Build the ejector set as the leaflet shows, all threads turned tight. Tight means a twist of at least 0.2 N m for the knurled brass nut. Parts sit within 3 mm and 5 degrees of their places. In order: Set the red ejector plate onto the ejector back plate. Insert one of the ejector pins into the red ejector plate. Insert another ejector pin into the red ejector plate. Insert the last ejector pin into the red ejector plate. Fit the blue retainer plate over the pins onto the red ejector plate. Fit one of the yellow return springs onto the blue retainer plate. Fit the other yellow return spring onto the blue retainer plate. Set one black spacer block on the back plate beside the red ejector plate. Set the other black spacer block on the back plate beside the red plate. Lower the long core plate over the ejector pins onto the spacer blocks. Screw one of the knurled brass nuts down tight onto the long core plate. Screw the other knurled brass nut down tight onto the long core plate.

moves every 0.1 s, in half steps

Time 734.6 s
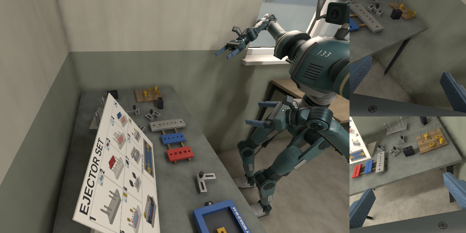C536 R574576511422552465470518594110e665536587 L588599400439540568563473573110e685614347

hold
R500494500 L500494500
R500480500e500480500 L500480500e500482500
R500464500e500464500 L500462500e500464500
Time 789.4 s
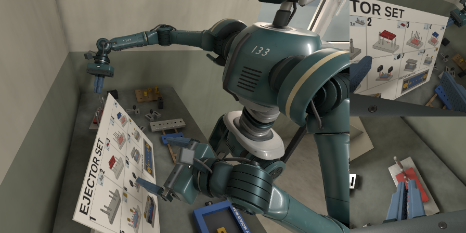C536 R417606435491580441401501516005e492550490 L492585320428540557550473582110e597600284

R502504501
R502510501
R500528503
R499544502
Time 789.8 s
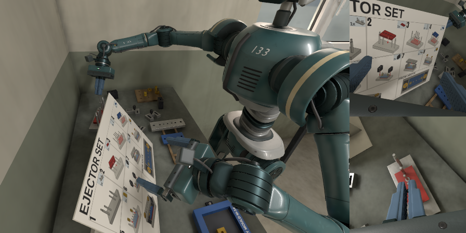C536 R417610436491580441401501517005e493551490 L493585320428540557550473582110e597600284

R498554499
R500554497
R501550498
R499542502500500503500
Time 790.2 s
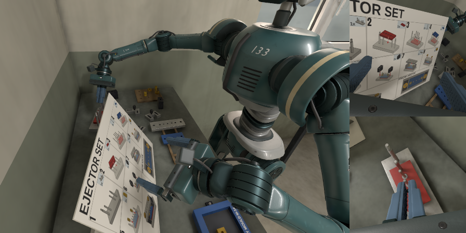C536 R417621436491580441401501517005e492556487 L492585320428540557550473582110e597600284

R500524500
R500508500
hold
hold
R499508502
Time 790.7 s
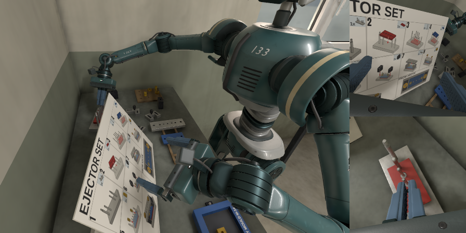C536 R417623436490580441401500517005e492558487 L492585320428540557550473582110e597600284

R499516502
hold
hold
hold
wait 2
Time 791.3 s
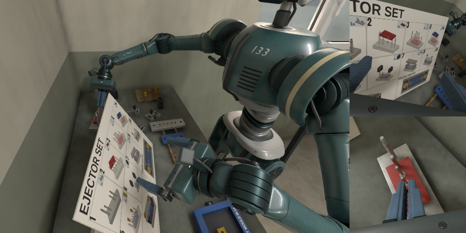C536 R417625436490580441401500517005e492559486 L492585320428540557550473582110e597600284

R500500500498500499511
hold
hold
hold
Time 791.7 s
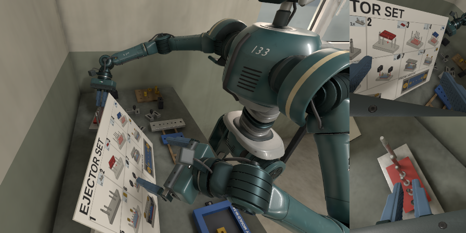C536 R417625436490580440401501517016e492559486 L492585320428540557550473582110e597600284

hold
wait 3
R501500498
hold
hold
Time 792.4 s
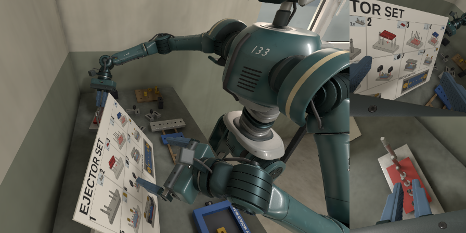C536 R417625435490580440401501517016e492559486 L492585320428540557550473582110e597600284

hold
R500484500
R503466500
R516444494502496501500
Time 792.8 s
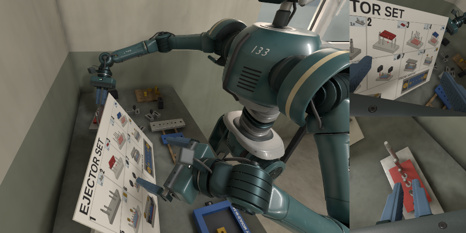C536 R417622435490580440401501517016e492558487 L492585320428540557550473582110e597600284

R536436486502492501500
R566452475500488500500e527464546
R592478466501488498500
R602496462500490497500
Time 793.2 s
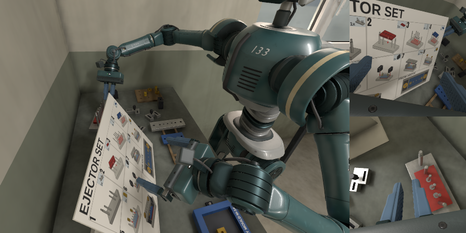C536 R432612429495580441400500509016e497551496 L492585320428540557550473582110e597600284

R605502461498490499508
R605504461500488500500
R603506460500488500537
R602508462498490499500
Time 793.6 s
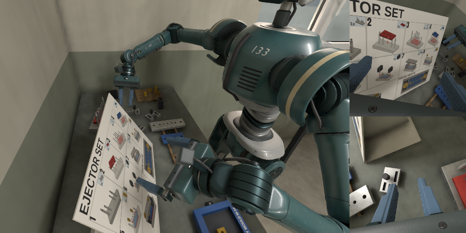C536 R454613421499581441400500501037e505549504 L492585320428540557550473582110e597600284

R604512463498490499540
R604514463500488500540
R602516462500488500540
R601518463501488498540
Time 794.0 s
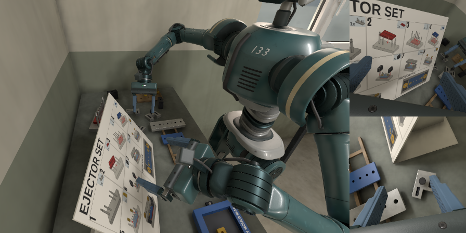C536 R473616414503581441400500495068e509550507 L492585320428540557550473582110e597600284

R601520463500486497540e497502498
R601524463498484499533
R601528463500484500500
R597536465500480500500
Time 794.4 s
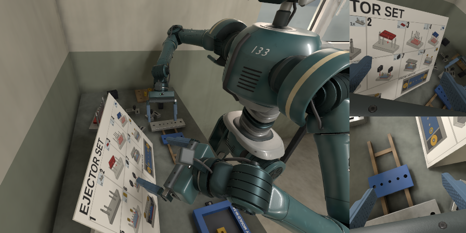C536 R497623405510581442402500482109e507552506 L492585320428540557550473582110e597600284

R588544469500478500500
R558550480500484500500
R527548492501492498500
R507530500
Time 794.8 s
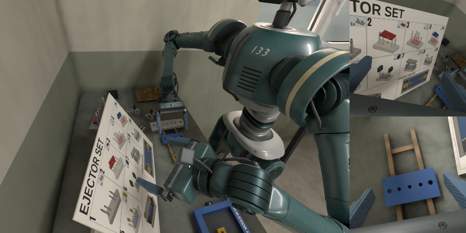C536 R507633401516581444404501473110e503558501 L492585320428540557550473582110e597600284

R502512501500498500500
hold
hold
R497514500
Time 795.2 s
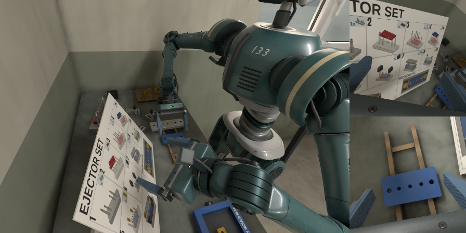C536 R507633401517581444404500472110e503558501 L492585320428540557550473582110e597600284

R497528500
R499536502e492510490
R500532500
R498520499
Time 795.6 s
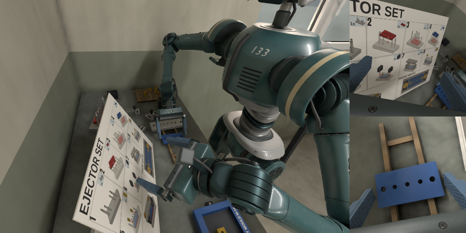C536 R507640401517581444404501472110e502561499 L492585320428540557550473582110e597600284

hold
hold
R500498500500500500460
R500498500500500500460
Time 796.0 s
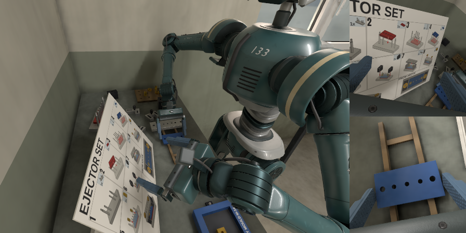C536 R507641401517581444404500472106e502561499 L492585320428540557550473582110e597600284

R500500500500500500460
R500500500500500500490
R500500500500500500490
R500500500500500500490
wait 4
R500488500
R499474502500502500500
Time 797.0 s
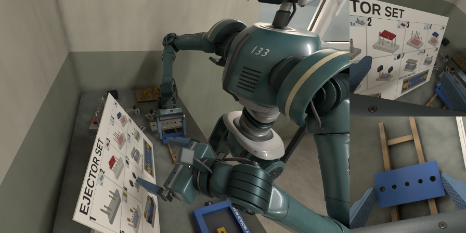C536 R507639402517581444404501472104e502561499 L492585320428540557550473582110e597600284

R493456500499508502500
R486446502500516500500
R475450507498526499500
R466460510498534499500
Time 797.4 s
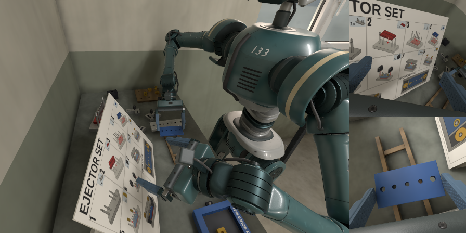C536 R503630403508581443401501486104e505557503 L492585320428540557550473582110e597600284

R455466512499538502500
R450468516500538500500
R445470520500536500500
R441470522499536502500
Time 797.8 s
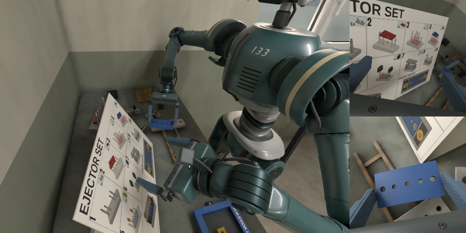C536 R492623407492582443401500514104e510554507 L492585320428540557550473582110e597600284

R435472523499536502500
R434474525500538500500
R430474527500538500500e507482507
R429476528500536500500
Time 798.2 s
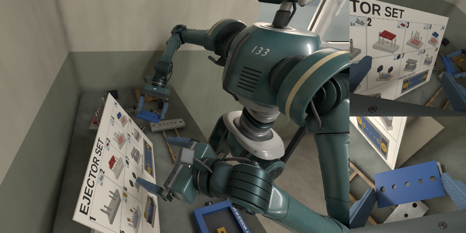C536 R478618412477581447408500540104e512552510 L492585320428540557550473582110e597600284

R428478530499536502500
R429480528499536502500
R429480528500538500500
R429482528500538500500
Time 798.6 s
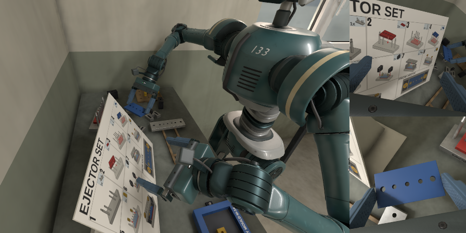C536 R463614419463582455423500564104e513550510 L492585320428540557550473582110e597600284

R431486530500536500500
R431488530499536502500
R433490529499536502500
R437492527500538500500
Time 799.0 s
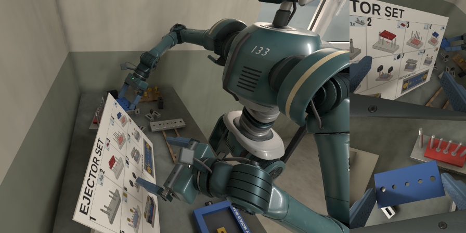C536 R448612425453581466442500582104e510550508 L492585320428540557550473582110e597600284

R442494528500538500500
R444496527499536502500
R448500525499536502500e480500483
R453504521502536501500
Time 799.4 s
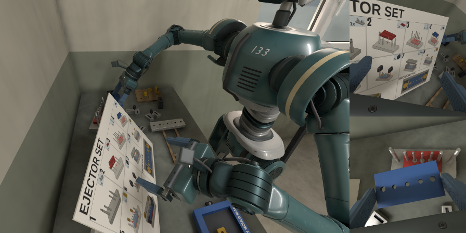C536 R437612431445581480467500594104e506551505 L492585320428540557550473582110e597600284

R460506519502536501500
R469512517500536500500
R479520512500528500500
R487524508500518500500
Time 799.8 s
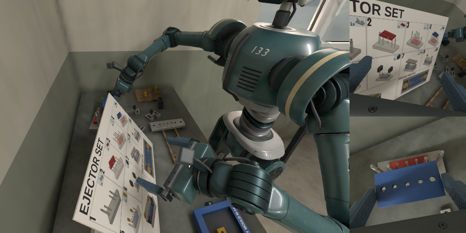C536 R431616434443582494489500599104e501554500 L492585320428540557550473582110e597600284

R496518502
hold
hold
hold
hold
